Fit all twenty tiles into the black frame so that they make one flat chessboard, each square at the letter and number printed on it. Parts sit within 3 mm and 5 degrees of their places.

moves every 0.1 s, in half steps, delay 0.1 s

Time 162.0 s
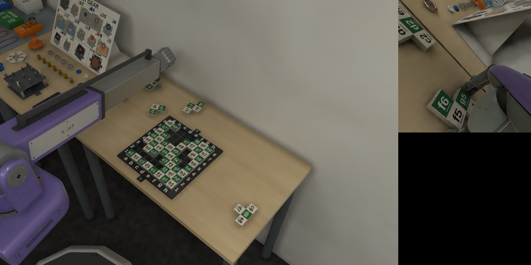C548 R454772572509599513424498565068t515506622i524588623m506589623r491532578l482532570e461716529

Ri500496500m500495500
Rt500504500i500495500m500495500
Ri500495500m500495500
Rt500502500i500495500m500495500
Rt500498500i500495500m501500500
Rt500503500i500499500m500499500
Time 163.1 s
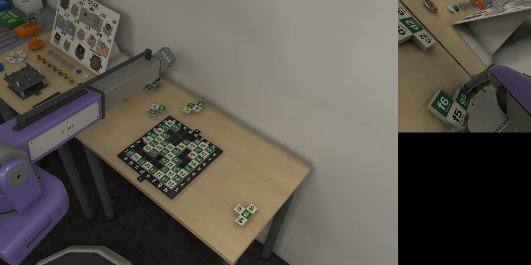C548 R454771572509599513424498565055t515512622i524582623m506582623r492531575l483531567e461716529

R500472497r500499496l501499496
R502472493501504502500t500513498m500493499r500499496l501499496
R505474484501512502500r500499496l501500496
R513478463500528500500
R521482440500548500500r500499496l500500498
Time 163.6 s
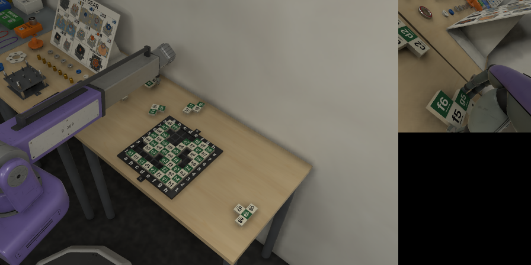C548 R454765571509599513426497568055t515511622i524581623m506581623r492529570l484530560e461710526

R529486417500566500500r500500496l500500498
R532488405500578500500
R536490397500584500500r500500496
R536492394499586498500
R538492396499586498500
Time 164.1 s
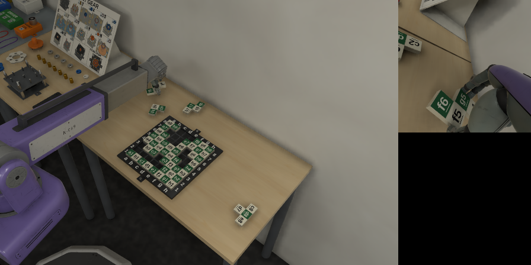C548 R463762547514599505485497599055t515511622i524581623m506581623r492529565l483531557e450707494

R538492396499586498500
R536494397499586498500
R538496396499586498500
R539498397498586497500
R540500396496588498500
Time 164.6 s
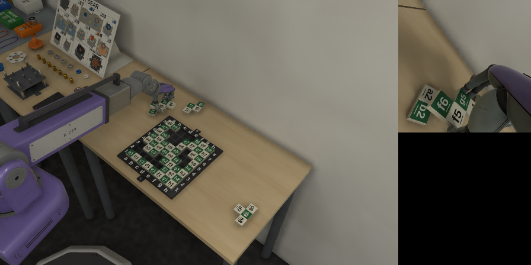C548 R472761522512599495553498585055t515511622i524581623m507581623r492528565l483531556e441705478

R542500395496588498500
R542500395497588500500
R540502396497586500500
R542504395496586498500
R541504393496588498500
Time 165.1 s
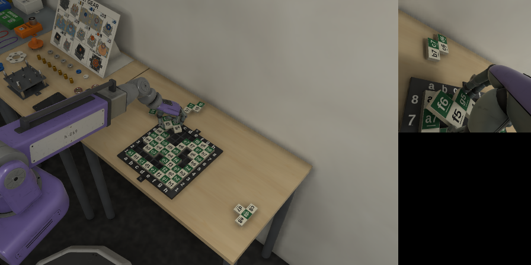C548 R482762494504599487598499522055t515511622i524581623m507581623r492528565l483531556e440705471

R541506393497588500500
R538508400496582501500
R535508410496572501500
R528508430496558501500
R517508453497538500500
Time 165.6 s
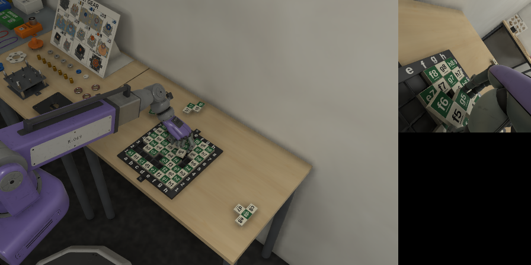C548 R492764466493599488584499446055t515511622i524581623m506581623r492528565l483531556e456707466

R509506476497520500500
R503502490
hold
hold
hold
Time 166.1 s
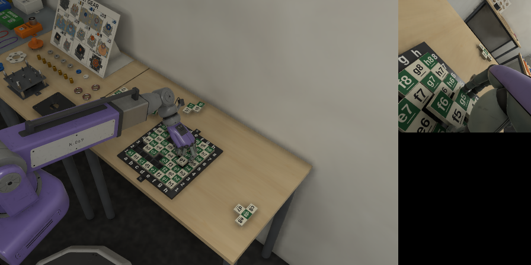C548 R494765462491599488576499435055t515511622i524581623m506581623r492528565l483531556e458708465

hold
hold
R498500501
hold
R500500500
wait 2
R500502497501502502500
R499506496
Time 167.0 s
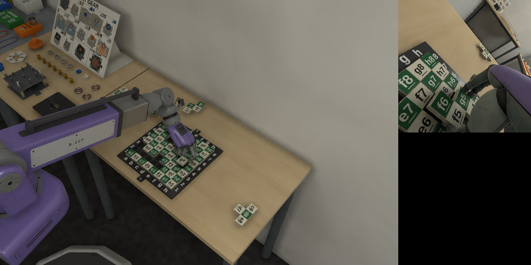C548 R494765462491599487576499435055t515511622i524581623m506581623r492528565l483531556e458708466

R499506496
R500506497501500502500
hold
R499502498
hold
